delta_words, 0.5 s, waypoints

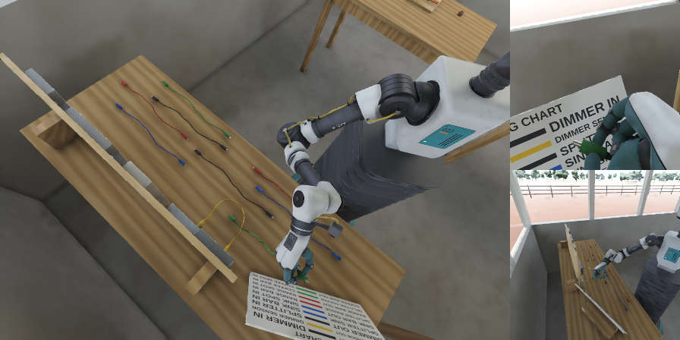R 206 710 -19, 42 69 -59, -81 -1 -58, 2, tips 18 34 106, 19 58 108, 7 45 64, -10 42 56, -22 41 51. Base. Camera 1009, 10 92 38, 99 -11 0

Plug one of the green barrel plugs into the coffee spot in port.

R left 19 up 119 near 13 tipnear 8 cw 9 tipright 5 close 2t500502499i501496498m500500500r500499500l500500500 B500500500
